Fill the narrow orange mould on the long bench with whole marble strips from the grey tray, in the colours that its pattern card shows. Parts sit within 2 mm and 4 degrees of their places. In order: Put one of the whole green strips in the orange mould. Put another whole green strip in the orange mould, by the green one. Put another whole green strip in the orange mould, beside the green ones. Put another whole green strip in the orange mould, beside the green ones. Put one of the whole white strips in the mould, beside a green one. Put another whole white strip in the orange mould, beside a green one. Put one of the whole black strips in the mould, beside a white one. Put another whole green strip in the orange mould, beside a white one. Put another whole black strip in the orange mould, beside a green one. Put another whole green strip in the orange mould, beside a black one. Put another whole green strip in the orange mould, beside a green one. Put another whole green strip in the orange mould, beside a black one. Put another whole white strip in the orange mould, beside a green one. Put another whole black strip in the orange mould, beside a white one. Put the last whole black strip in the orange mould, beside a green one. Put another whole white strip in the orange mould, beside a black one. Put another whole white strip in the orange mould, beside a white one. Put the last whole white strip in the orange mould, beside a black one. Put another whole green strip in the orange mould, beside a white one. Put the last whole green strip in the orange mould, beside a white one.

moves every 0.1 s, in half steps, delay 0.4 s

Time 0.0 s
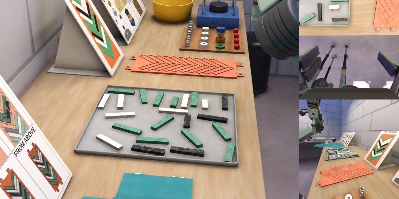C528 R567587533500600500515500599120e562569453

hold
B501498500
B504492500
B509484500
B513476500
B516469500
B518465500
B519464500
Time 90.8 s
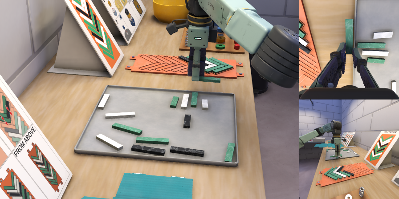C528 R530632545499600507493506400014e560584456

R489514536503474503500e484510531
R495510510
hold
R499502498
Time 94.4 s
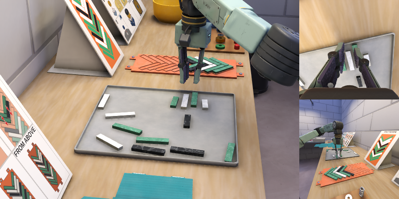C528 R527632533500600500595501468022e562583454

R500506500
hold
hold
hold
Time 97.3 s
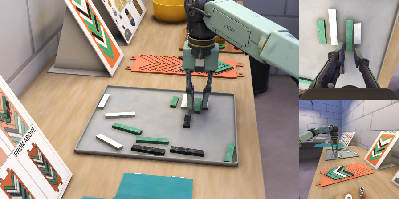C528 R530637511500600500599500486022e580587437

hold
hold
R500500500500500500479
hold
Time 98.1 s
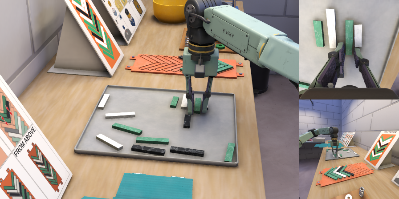C528 R530641512500600500599500487019e580588437

hold
hold
R500482500
R499466504500502500500
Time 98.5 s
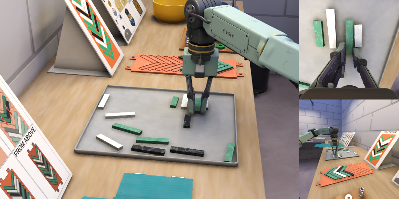C528 R530641512500600500599500487015e580588437

R495468523500508500500
R491478548499516503500
R485482577499528504500
R482484600500536506500e428492560
R479488614501540508500
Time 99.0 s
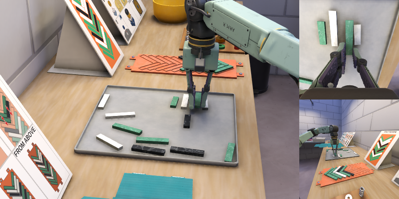C528 R530636513500600500599500486014e580586438

R478494618503542508500
R479498620503544508500
R478502623505544507500
R479506620505542507500e440514587
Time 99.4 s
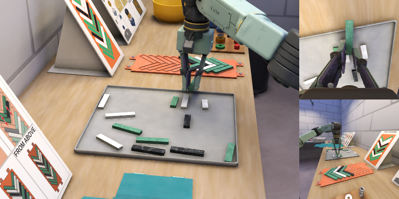C528 R526632531497600500593503464014e568583448

R479510614505540507500
R483514595505534507500
R487516570504526505500
R491514535503514503500
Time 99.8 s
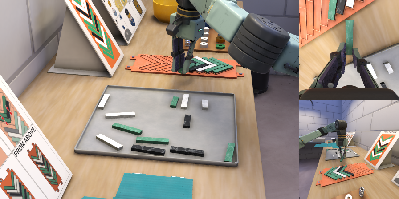C528 R522632557493600503577507436014e553582467

R497512510
hold
hold
hold
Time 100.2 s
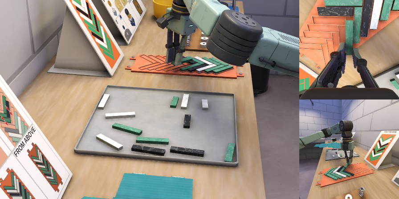C528 R518635576490599507559511420014e543585483

R499512498
R500524500
R503520501501500497500
R505508502502500495500
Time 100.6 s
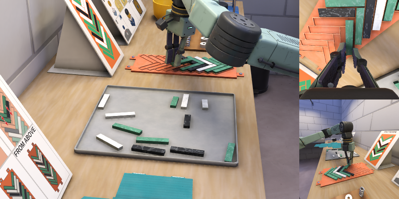C528 R518636576490599508559512420014e543586484

R506504500500500494500
R503504497497500491500
R497502499490500489500
R496502501485500488500
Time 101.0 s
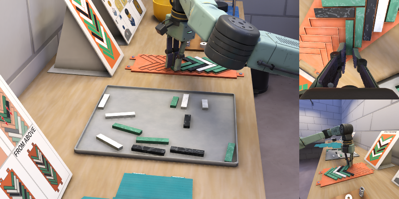C528 R518639576491599508559512420014e542588483

R496502501489500493500
R498502501
hold
hold
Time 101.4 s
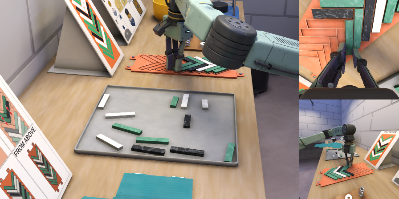C528 R519640576499600503560503420014e541588486

R500502500500500500510
R500502500500500500507
hold
hold
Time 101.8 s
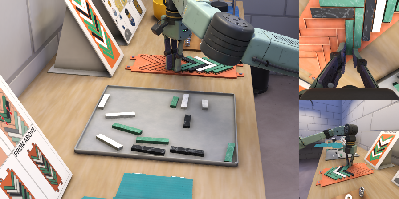C528 R518640576500600500560500420014e541588489

R500494500
R500484500
R502476489500508500500
R507478466500520500500
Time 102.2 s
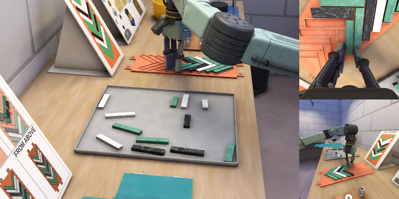C528 R518640576500600500560500420021e541588489

R513482434500538500500
R518484407500554500500e525518415
R522486388500566500500e535526401
R524488381499570498500
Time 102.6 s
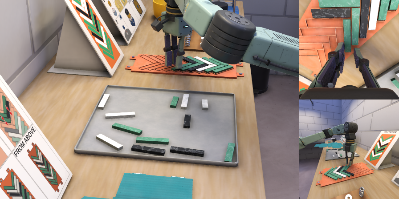C528 R519637575500600500556500417022e541587489

R525488379499572498500e561508398
R525490374499574498500e578494398
R524492377497572499500e584496407
R524494377497574499500e593496414
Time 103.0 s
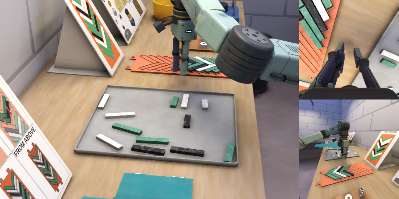C528 R523633554500600501518501402022e547589471

R525498374499576498500e607490418
R525500374499574498500e612490426
R525502374497574499500e613494437
R523504379498572501500e612498450
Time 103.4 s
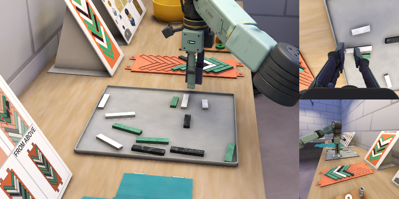C528 R528631527500600500463500407022e563591449

R524506375499574498500e612502458
R524508377499574498500e605508467
R525510374499574498500e604506476
R524512377498574501500e599502486
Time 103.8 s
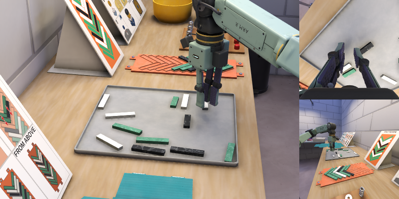C528 R534631500500600500419500441022e587590433

R523512390498566501500e585492495
R516512418498550501500e556500497
R510514450497532499500e528510496
R503512480
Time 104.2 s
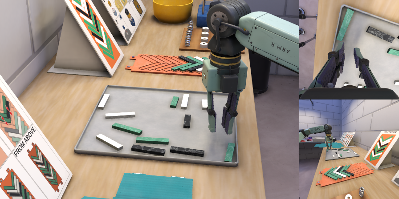C528 R539633472500600501400500493022e611591425

R499508496
R498504501500500500500
hold
hold
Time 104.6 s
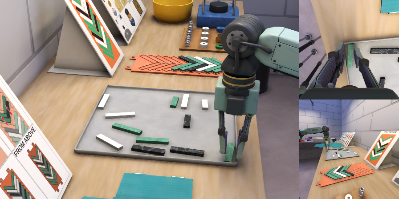C528 R543636457500600500403500525022e625592424

hold
R513500500495500487500
R523502498492502477500
R516508498494502483500
R505514502
